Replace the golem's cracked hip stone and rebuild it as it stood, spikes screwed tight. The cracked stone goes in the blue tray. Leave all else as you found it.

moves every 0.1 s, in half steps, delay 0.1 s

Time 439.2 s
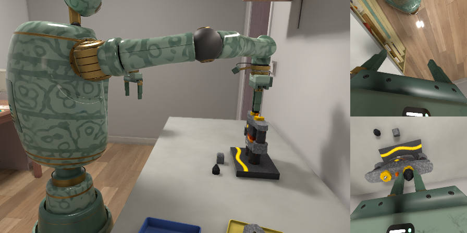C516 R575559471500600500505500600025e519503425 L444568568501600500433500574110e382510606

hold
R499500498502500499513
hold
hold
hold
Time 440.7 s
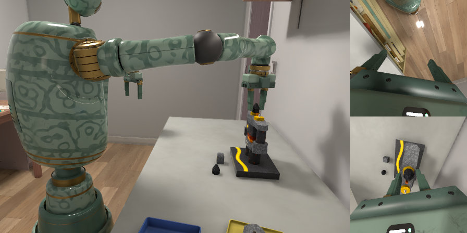C516 R575559471500600499600500508038e520505425 L444568568501600501433500574110e382510606

R499500498500612500500
R499498498500612500500
R500498500500612500500e501516502
R500500500500612500500
R499500498500612500500
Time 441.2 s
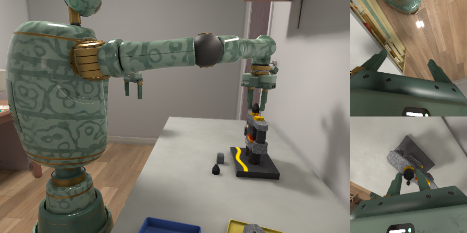C516 R575559471500600500559500420038e520508425 L444568568501600501433500574110e382510606

R497498500500612500500
R498498501500612500500
R500500500500612500500
R500500500500612500500
R499498498500612500500
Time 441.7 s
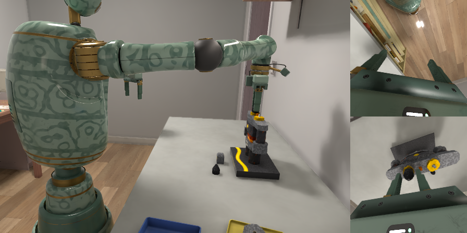C516 R575560471499600500463500407038e520510425 L444568568501600500433500574110e382510606

R497498500500612500500
R499500498500612500500
R500500500500612500500
R500498500500612500500
R498498501500612500500
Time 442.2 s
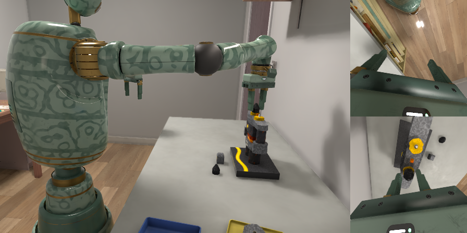C516 R575560471499600500402499483038e520513425 L444568568501600501433500574110e382510606

R499500498500612500500
R499500498500604500500
R499500498500596500500
R498498501502570499500
R500498500502534499500
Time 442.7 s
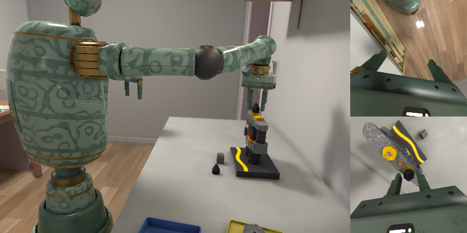C516 R575560471500600500427500569038e520515425 L444568568501600501433500574110e382510606

hold
hold
hold
R497500500500500500482
hold
hold
